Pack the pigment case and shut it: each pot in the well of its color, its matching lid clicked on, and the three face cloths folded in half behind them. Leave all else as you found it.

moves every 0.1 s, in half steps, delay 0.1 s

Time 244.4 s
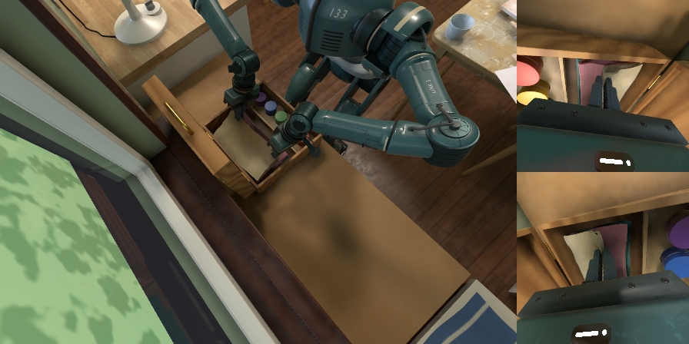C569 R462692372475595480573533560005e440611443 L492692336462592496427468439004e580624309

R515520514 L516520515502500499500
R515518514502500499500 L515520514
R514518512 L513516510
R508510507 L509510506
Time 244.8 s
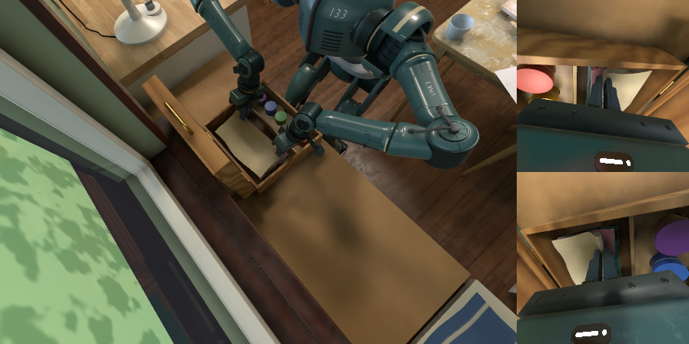C569 R465696375476595480573531560005e440613442 L495697339463593497427469439004e582626308

hold
L501500502500500497500
L500500500
hold
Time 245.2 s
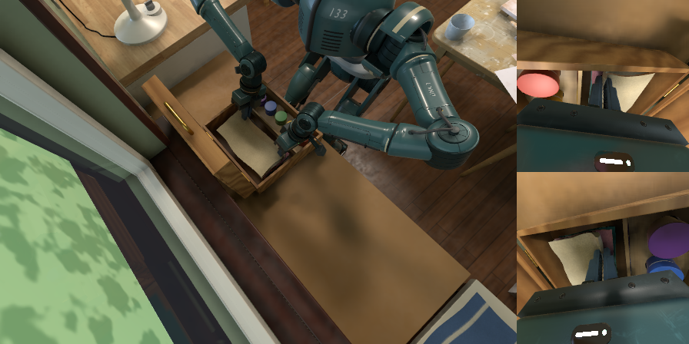C569 R466698376476595480573531561005e440614442 L497698340463593497427469439004e582627308

hold
hold
R500502500500500500517 L500500500500500500517
hold
hold
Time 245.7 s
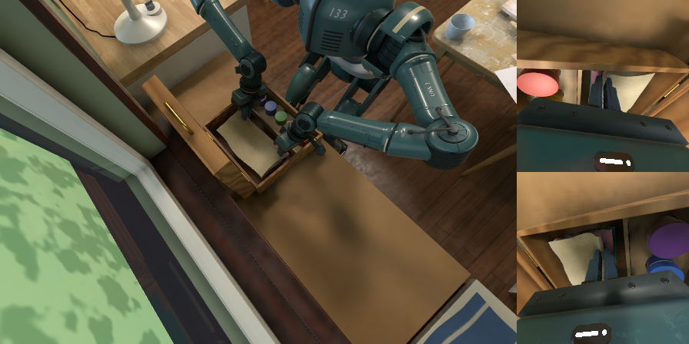C569 R466698376476595480573531560010e440614442 L496698339464593497427469439007e582627308

hold
hold
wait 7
R503488500 L501494502
R504478502 L501488502
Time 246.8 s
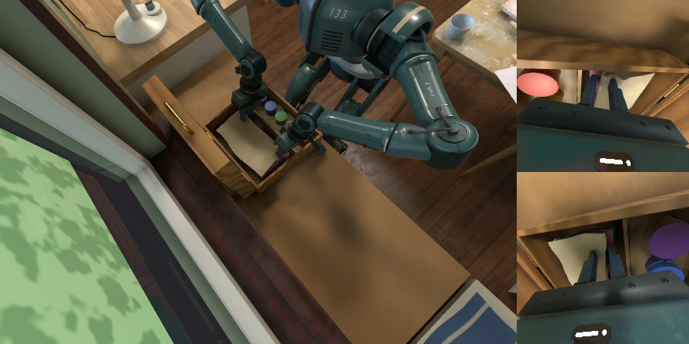C569 R466698376476595480573531561022e440614442 L496698339464593497427469439021e582627308

R502472503 L501484502
R501470504502500499500 L501484502e504486502
R499464506502500493500 L501482502
R496456505504500489500 L501482502
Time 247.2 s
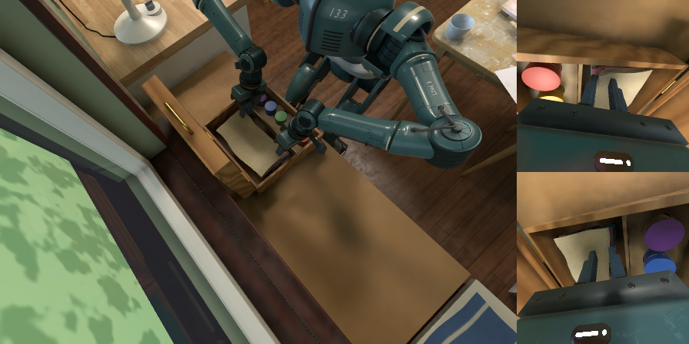C569 R467692377476595481573531561022e440611443 L497695340464593497427469439021e582625309

R493444508508500487500 L501480502
R493436510510498483500 L500476500500500497500
R488434517508498481500 L500472500
R482438526510500483500 L499470498500500497500
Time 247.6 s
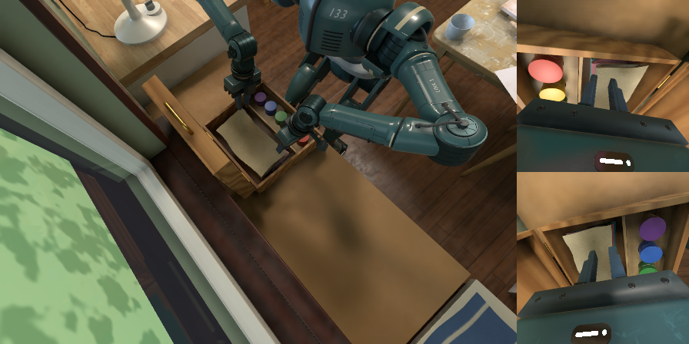C569 R466680379486598485576520562022e438608450 L497690340464593497426470439021e583623309

R475446537509500488500e493486548 L499466498501500494500
R468456547507500492500e494486555 L499462498501498494500
R463468553506500495500 L499458498501498494500
R461478557506500498500 L499456498501500494500
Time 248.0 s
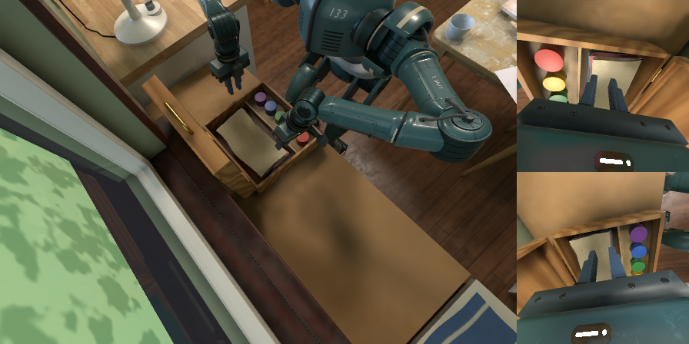C569 R460668386496599490577509563022e437606461 L497683340467594497426473439021e583620310

R460482560504500499500 L499458498502500493500
R459482561504500499500 L498456497
R459482561506500498500 L499456498501500494500
R459484559506500498500 L499458498501500494500
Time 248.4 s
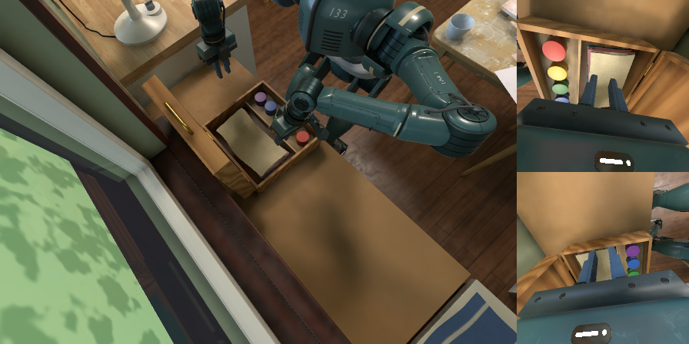C569 R452664400497600494577506564022e435607475 L497673340471596498425476438021e582616311

R459484559504500499500 L497460500501498494500e492476509
R460482560504502499500e508506557 L498460497501498494500e492476509
R462482559506502498500 L499464498501500494500e492482506
R463484553506500498500 L499470498502500496500e494486505
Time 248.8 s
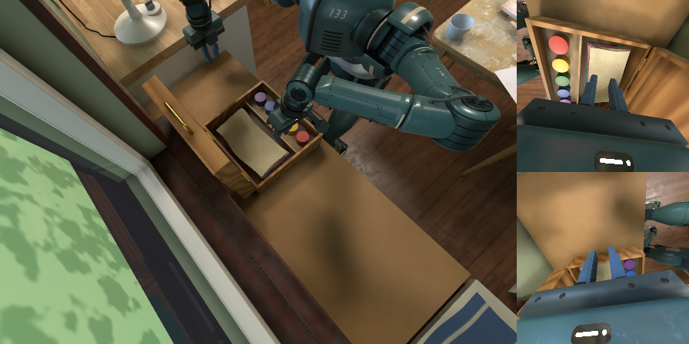C569 R443660413499600497577503564022e436610489 L496664339475597499425480438021e581611312

R468488544 L499476498
R477490533503500500500 L499478498500500497500
R489494518 L500486500
hold
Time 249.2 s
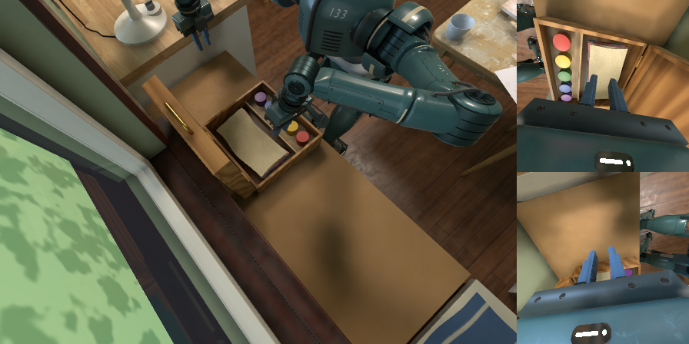C569 R437657423500600499577501564022e437612497 L496658339477597500424482437021e580609313

hold
hold
L487480500495498504503
L473458498489498506500
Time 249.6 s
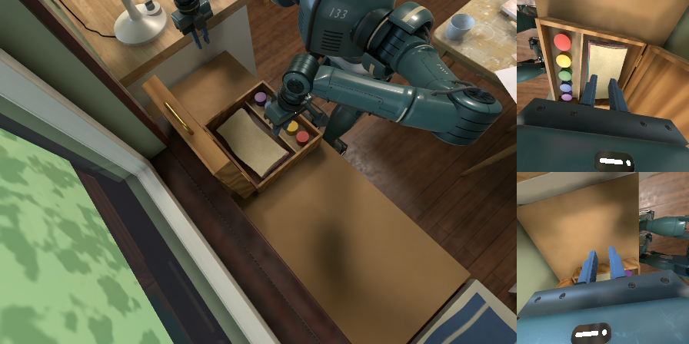C569 R436657424500600500577500564022e437612498 L496657339478597500424483437021e579609313

L463440498484498509500
L460432497483498510500
L459426499481498512500
L456426498481496512500e472456529
